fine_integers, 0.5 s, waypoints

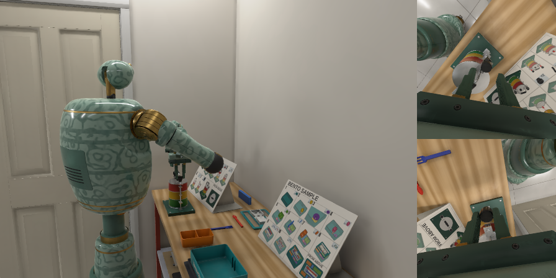R 325 -124 1085, -1 -1 -100, -78 62 0, 24. L 466 40 1096, -1 1 -100, 99 -11 -1, 39. Base. Camera -785 -1116 1539, 80 58 -17, 59 -81 0
32476,-12357,108523,13625,-28222,69,2421,46559,3981,109583,-23263,-20857,-41,3936,0,0,0

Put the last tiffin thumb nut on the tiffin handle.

38363,-7253,108404,20627,-23656,40,0,46511,4002,109510,-23263,-20859,-29,3936,2,-5,1
